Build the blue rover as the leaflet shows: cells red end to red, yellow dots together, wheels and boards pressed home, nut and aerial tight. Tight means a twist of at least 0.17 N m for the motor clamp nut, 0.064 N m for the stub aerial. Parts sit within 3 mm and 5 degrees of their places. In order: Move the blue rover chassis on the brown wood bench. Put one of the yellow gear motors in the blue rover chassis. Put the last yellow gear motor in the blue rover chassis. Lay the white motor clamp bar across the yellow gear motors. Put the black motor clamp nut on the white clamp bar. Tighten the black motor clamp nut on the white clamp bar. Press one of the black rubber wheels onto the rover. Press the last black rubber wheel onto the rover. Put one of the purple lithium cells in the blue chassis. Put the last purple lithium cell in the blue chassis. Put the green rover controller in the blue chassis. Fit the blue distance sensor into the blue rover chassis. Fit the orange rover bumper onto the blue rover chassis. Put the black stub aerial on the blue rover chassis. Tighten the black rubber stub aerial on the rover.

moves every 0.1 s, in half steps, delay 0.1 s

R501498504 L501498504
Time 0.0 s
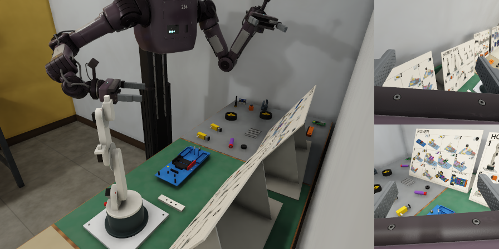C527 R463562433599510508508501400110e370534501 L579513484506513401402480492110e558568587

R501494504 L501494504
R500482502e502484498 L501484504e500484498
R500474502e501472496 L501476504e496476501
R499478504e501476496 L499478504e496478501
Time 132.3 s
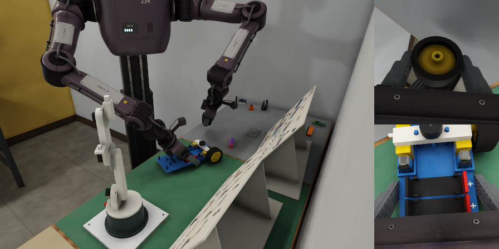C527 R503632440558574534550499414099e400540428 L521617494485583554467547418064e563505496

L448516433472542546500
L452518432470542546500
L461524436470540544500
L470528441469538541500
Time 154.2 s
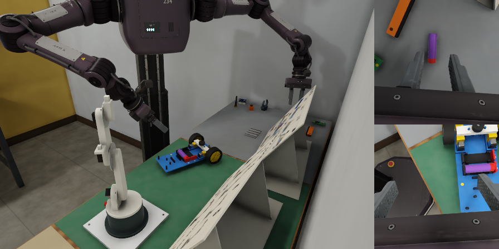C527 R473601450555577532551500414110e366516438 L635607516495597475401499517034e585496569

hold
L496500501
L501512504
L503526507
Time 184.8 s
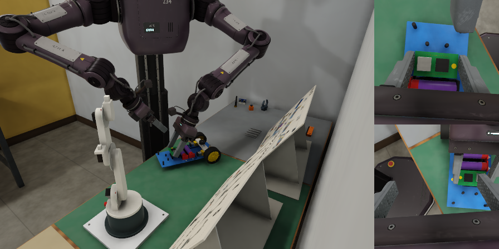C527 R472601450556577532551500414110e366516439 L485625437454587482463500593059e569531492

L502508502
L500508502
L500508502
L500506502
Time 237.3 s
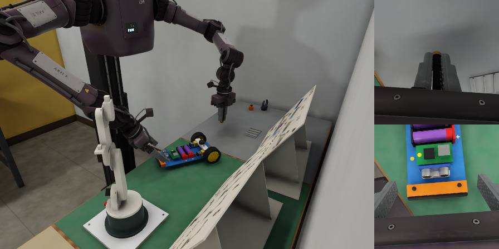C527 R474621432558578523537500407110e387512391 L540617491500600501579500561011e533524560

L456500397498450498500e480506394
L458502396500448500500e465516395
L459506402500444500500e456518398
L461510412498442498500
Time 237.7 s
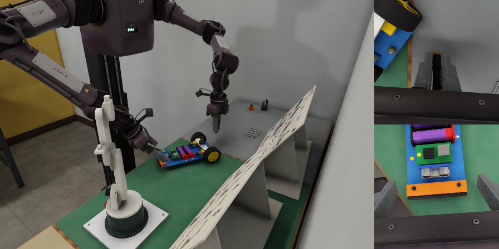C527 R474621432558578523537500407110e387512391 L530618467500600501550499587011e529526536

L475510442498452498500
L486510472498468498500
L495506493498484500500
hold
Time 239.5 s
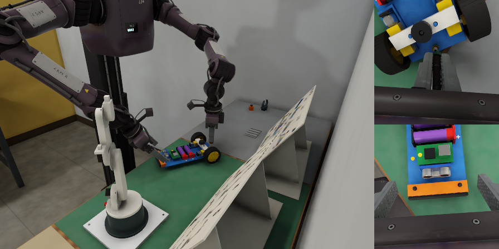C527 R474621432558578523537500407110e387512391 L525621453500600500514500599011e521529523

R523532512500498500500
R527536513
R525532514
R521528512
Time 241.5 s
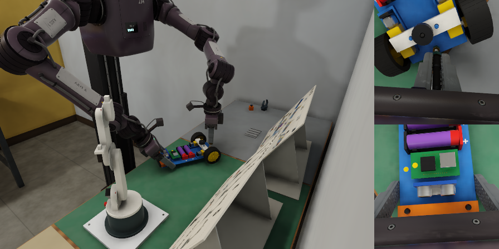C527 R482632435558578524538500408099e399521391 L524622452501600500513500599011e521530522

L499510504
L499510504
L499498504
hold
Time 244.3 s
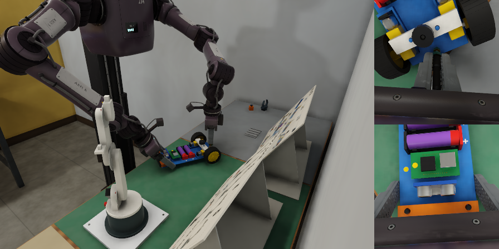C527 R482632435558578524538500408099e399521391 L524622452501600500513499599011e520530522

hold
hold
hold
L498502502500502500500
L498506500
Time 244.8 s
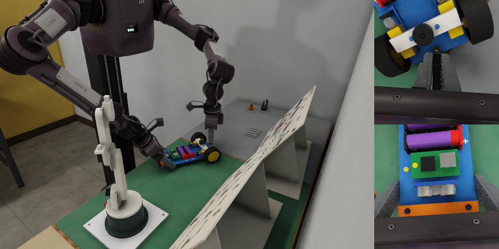C527 R482632435558578524538500408099e399521391 L524622452501600501514499599011e520530522

L498510502
L498510502
L499510504
L499498504
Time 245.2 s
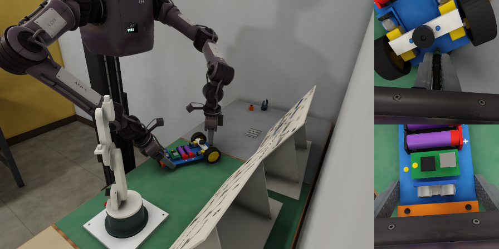C527 R482632435558578524538500408099e399521391 L524623452501600501514499599011e519530521

hold
hold
hold
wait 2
L499492504
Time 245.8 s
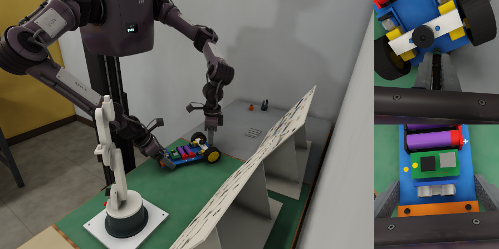C527 R482632435558578524538500408099e399521391 L524623452501600501514499599011e520531522

L499488504498498500500
L500490502
hold
hold
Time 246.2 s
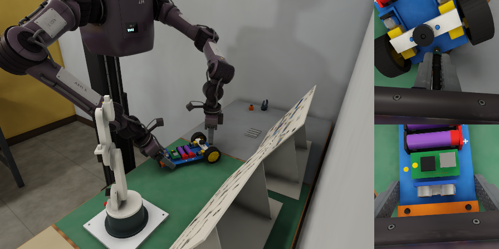C527 R482632435558578524538500408099e399521391 L524622452501600500513500599011e520530523

hold
L499500504
L499504506502500502500
L499508506
L498508502
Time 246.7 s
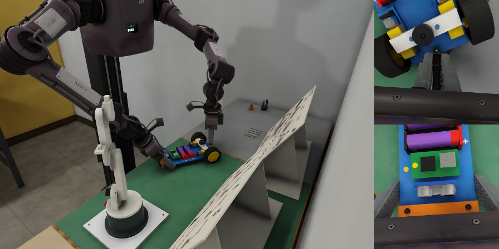C527 R482632435558578524538500408099e399521391 L524622452500600501513499599011e520530522

L498508502
L499498504
hold
hold
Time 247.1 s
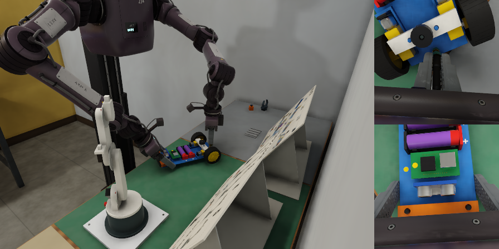C527 R482632435558578524538500408099e399521391 L524623453500600501513499599011e520531522

hold
hold
hold
L498492500498500498500
L500488498
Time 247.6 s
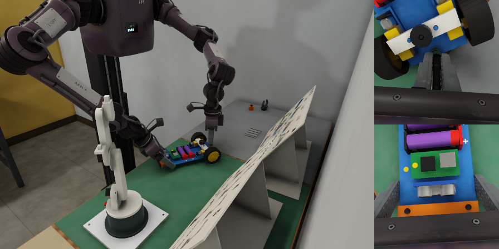C527 R482632435558578524538500408099e399521391 L524623452500600501513499599011e520531522

L500490500
L498494502500502500500
hold
hold
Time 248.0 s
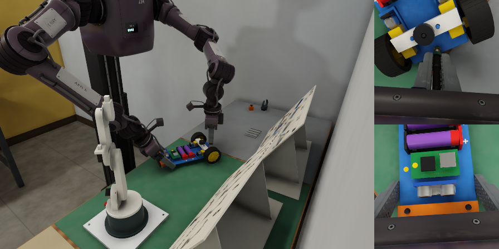C527 R482632435558578524538500408099e399521391 L524621452501600500514500599011e520530522

L498500502
L499502504
L497506507500498500500
L497506505
L499506504
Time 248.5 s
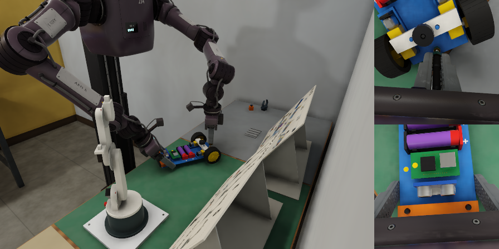C527 R482632435558578524538500408099e399521391 L524622452501600500514499599011e520531522

L499506504
L498508502
L501510504
L501496504
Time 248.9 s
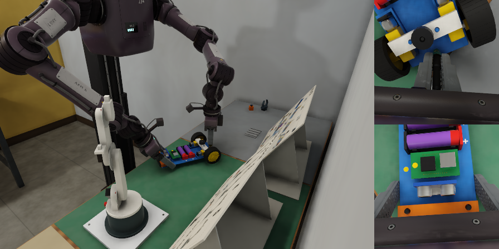C527 R482632435558578524538500408099e399521391 L524624452501600500514499599011e519531522

hold
hold
L498494502
hold
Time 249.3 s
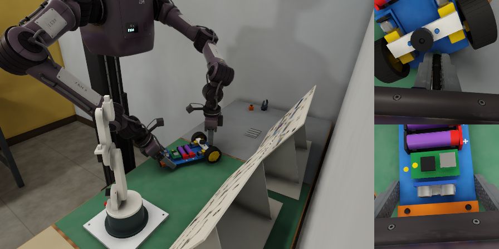C527 R482632435558578524538500408099e399521391 L524624452501600501513499599011e519531522

hold
L499492504
L500486502
L500488502
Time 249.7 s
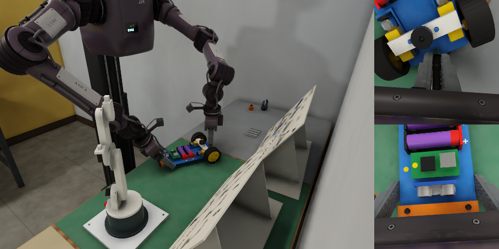C527 R482632435558578524538500407099e399521391 L524623452501600500513499599011e520531522

hold
hold
hold
L500502502
L500506502500502500500
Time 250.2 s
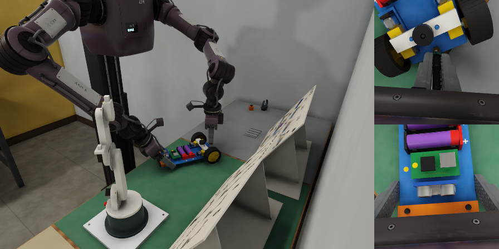C527 R482632435558578524538500407099e399521391 L524622452501600500513499599011e520530522

L500506502
L498506502
L498506502
L498498502
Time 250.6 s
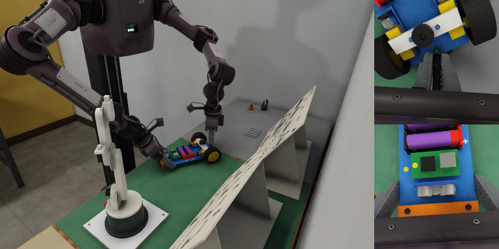C527 R482632435558578524538500407099e399521391 L524623452501600501514499599011e519531522

hold
hold
L499498504
hold
hold
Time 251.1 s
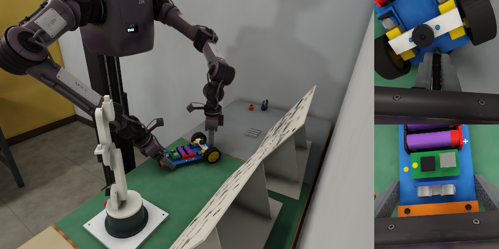C527 R482632435558578524538500407099e399521391 L524623452501600501514499599011e519531522

hold
L499492504
L499488504
L498490502
L498494502500498500500
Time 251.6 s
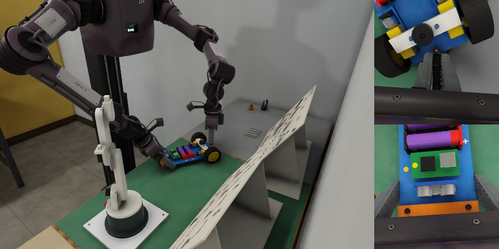C527 R482632435558578524538500407099e399521391 L524622452501600501514499599011e520531522

hold
hold
L499500504
L497502505
L493504503
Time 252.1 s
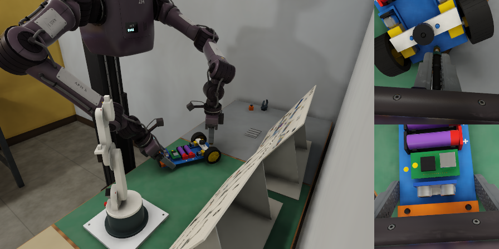C527 R482632435558578524538500408099e399521391 L524622452501600501513499599011e520530522

L494506503
L496506503498502500500
L498506502
L499508504500500500500
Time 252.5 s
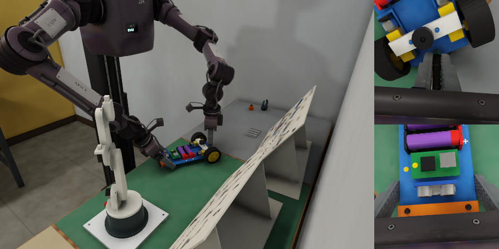C527 R482632435558578524538500408099e399521391 L523623452501600500514500599011e520531522

L499508504
L498506502
L498498502
hold
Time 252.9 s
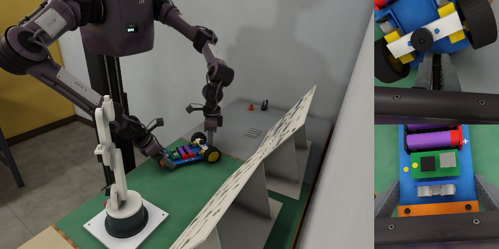C527 R482632435558578524538500407099e399521391 L524624452501600500514500599011e519532522

hold
hold
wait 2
L498500502500516500500
L498504502500536500500
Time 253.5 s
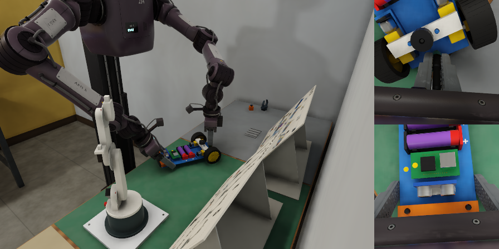C527 R482632435558578524538500408099e399521391 L524624452501600500514500599011e519532522

L498504502500566500500
L499504504500594500500
L499504504500606502500
L499504504500610502500e505472483
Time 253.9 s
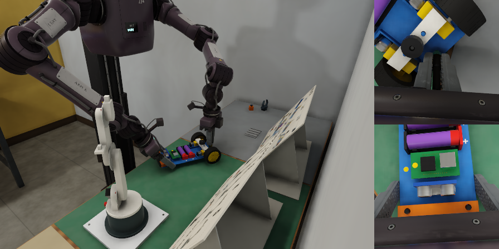C527 R482632435558578524538500407099e399521391 L524624452501600500558499581011e520529521

L498504502500610500500
L498504502500610500500
L498504502500610502500
L498504502500610500500
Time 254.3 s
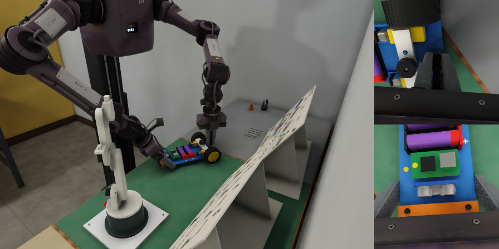C527 R482632435558578524538500407099e399521391 L524624452501600500599499511011e522523519

L498504502500610500500
L498504502502608502500e492472477
L498504502500608502500
L498504502500610500500
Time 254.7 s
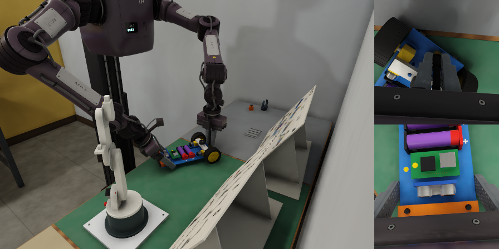C527 R482632435558578524538500407099e399521391 L524624452501600501575500434011e522517516

L498504500502610500500
L498504500500610502500
L498504502500610502500
L496504503500610500500e493492487
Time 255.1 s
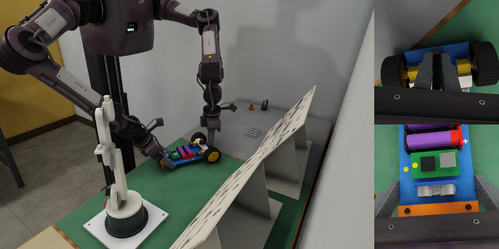C527 R482632435558578524538500407099e399521392 L524625452501600501502501400011e521511512

L496504503500610500500e497506496
L496504503502610502500e493510497
L496504503502610502500e493510495
L496504503500608502500e495504495
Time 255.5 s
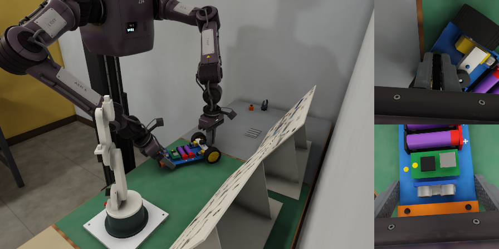C527 R482632435558578524538500407099e399521391 L524625452501600501427501432011e521510511

L496504503500608502500e495504497
L496504503502610500500e495512497
L496504503502610500500e493504495
L496504503502610502500e493504495
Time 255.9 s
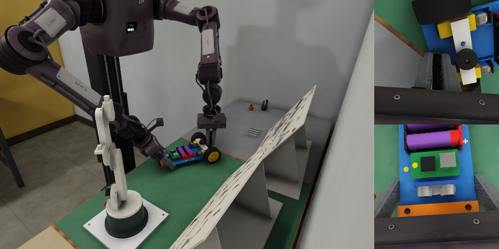C527 R482632435558578524538500407099e399521391 L524625452501600500400501508011e521510512

L497504505502610502500e493504497
L497504505500610500500e497504496
L497504505500610500500
L497504505502608500500
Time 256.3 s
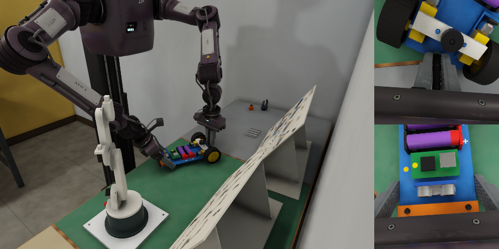C527 R482632435558578524538500407099e399521391 L524625452501600500439501579011e521509512

L496504503502610500500
L497504505500602500500
L499504504500564500500
hold
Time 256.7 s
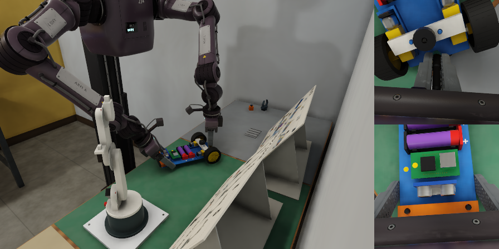C527 R482632435558578524538500407099e399521391 L524625452501600500514500599011e518503508

L498504502500504500500
hold
hold
L498500502
L496496503500500500510
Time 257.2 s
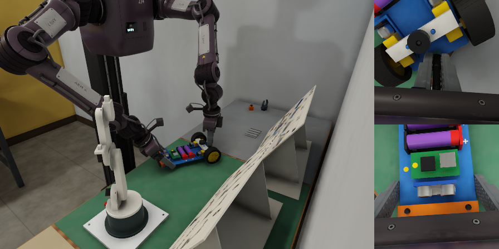C527 R482632435558578524538500407099e399521391 L524625452501600500524500597011e518502507

L496496503500500500507
hold
L499496504
L501498504500492500500
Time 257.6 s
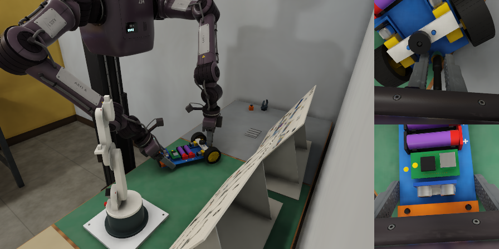C527 R482632435558578524538500408099e399521391 L523624452501600500524499597018e518502507

L502498502500452500500
L502498502498408500500
L501500504498390500500
L501500506500386498500
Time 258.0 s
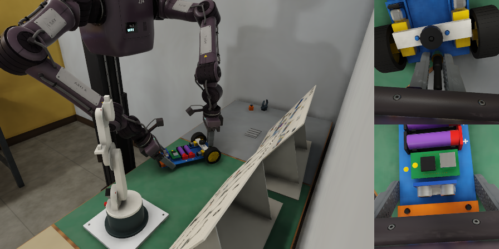C527 R482632435558578524538500408099e399521391 L524624452501600500477500597018e519505509

L499498504500386498500
L498498502498386500500
L498500502498386500500
L501500504500388500500
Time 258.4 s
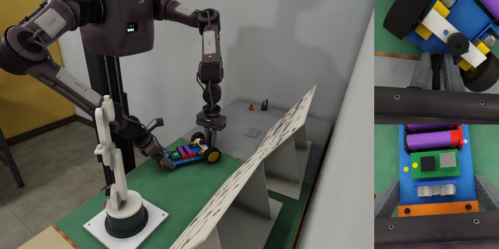C527 R482632435558578524538500408099e399521391 L524624452501600500410501544018e522512514

L499498504500388500500
L499498504500386498500
L498498502500386498500
L498500502500388498500
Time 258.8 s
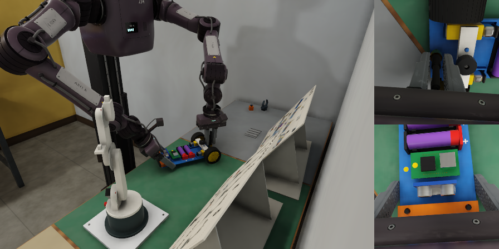C527 R482632435558578524538500408099e399521391 L524624452501600501408501460018e522519517

L499500504498388500500
L499498504498386500500
L501498504500386498500
L498500502500388498500
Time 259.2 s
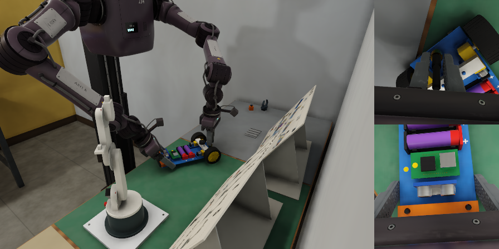C527 R482632435558578524538500408099e399521391 L524624452500600501472501404018e521526520

L496498503500386500500
L499498504500386500500
L501498504498388498500
L498500502498386498500
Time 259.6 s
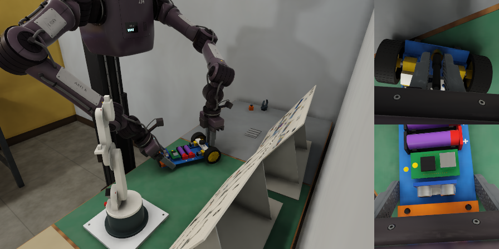C527 R482632435558578524538500408099e399521391 L524624452500600501555501417018e519531521

L496500503500386500500
L498498502500388500500
L498498502500386498500
L498498502498386498500
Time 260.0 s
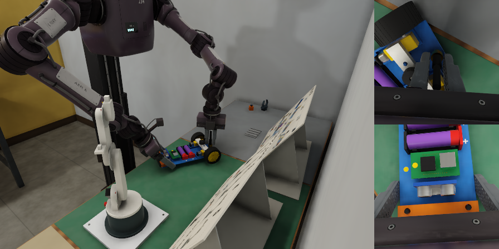C527 R482632435558578524538500408099e399521391 L524624452500600501599500489018e516537523

L498498502498388500500
L501498504500386500500
L499498504500386500500
L499500504498386498500e488514500
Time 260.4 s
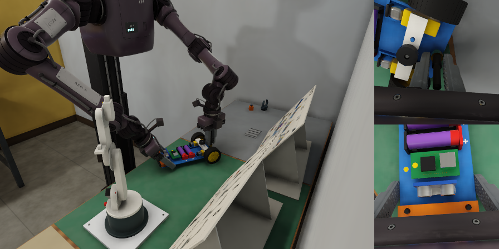C527 R482632435558578524538500408099e399521391 L524624452500600501572499570018e513541524

L498500502498386498500
L498498502500394498489
L498498502500436500500
L498498502498478500500
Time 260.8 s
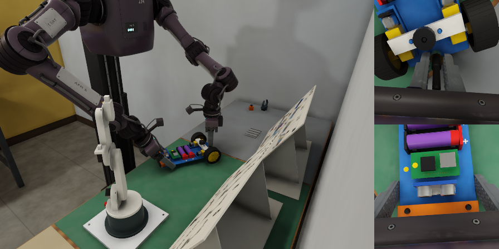C527 R482632435558578524538500408099e399521392 L523624452501600501500499600018e510545525

hold
hold
hold
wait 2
L500498502500548500500
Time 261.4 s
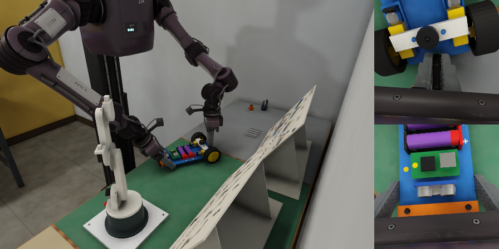C527 R482632435558578524538500408099e399521391 L524624452501600500496500600011e509546526

L500498502500596500500
L500498502500608500500
L500498502500610500500
L498498502500610500500
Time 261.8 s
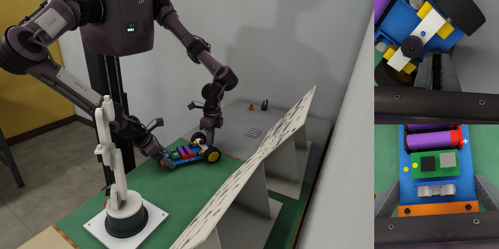C527 R482632435558578524538500407099e399521392 L524624452500600500559499581011e512543525

L498498502500612500500
L498498502500612500500
L498498500500610502500
L498498500500610502500
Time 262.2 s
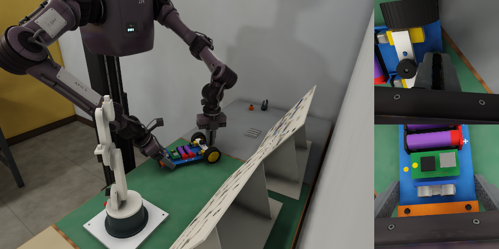C527 R482632435558578524538500407099e399521392 L524624452501600501600499508011e515539524

L498498500500610500500
L496498501500610500500
L496498501500610502500
L496498503500612502500e511468484
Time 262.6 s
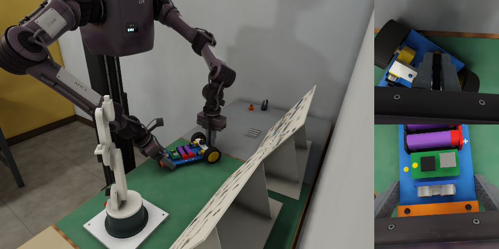C527 R482632435558578524538500407099e399521392 L524624452501600501572500431011e518534523

L496498503500612502500
L496498503500610502500
L496498503500610502500
L496498503502610502500
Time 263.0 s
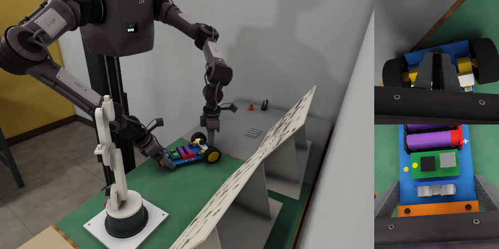C527 R482632435558578524538500408099e399521391 L524625452501600501495501400011e520528521

L496498503502610502500
L496498503500612502500
L497498505500612502500
L497498505502610502500
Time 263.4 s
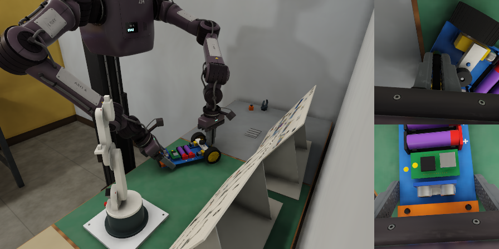C527 R482632435558578524538500408099e399521391 L524625452501600500421501438011e521523518

L497498505502610500500
L497498505502610500500
L499498504502610502500
L498498502502610502500
